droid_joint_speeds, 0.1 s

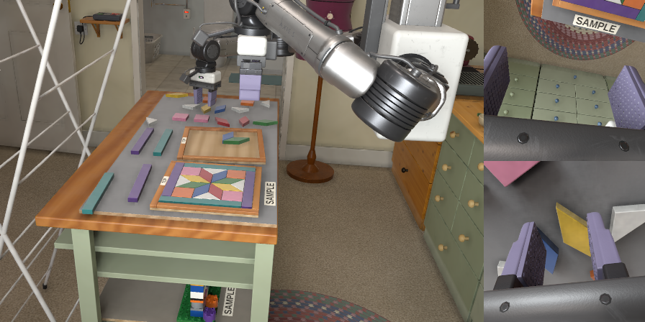R joints 80 49 -82 93 84 -91 -22, 561 -296 912, 0 1 -100, 91 -42 -1, 41. L joints 114 68 -85 111 109 -112 47, 419 368 1156, 0 0 -100, 0 -100 0, 94. Torso joints 269. Base. Camera 430 1311 1419, 0 -91 -41, -100 -2 5

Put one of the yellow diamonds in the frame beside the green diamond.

[-0.03, 0.03, 0.01, -0.06, -0.01, 0.02, 0.04, 0.57, 0.00, 0.00, 0.00, 0.00, 0.00, 0.01, 0.01, 0.00, 0.000, 0.000, 0.000, 0.00]
